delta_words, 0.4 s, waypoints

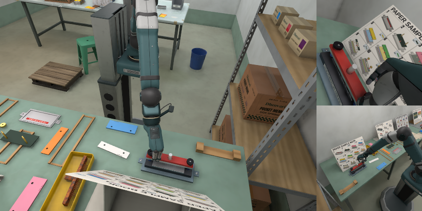R 34 649 406, -1 100 1, 17 1 -99, 22, tips 14 19 125, 15 67 125, 6 44 74. Base. Camera 740, 5 68 73, 100 -7 0

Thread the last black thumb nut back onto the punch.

R left 27 up 1 away 24 cw 2 close 8t503508499i500499500m500500500 B500500501
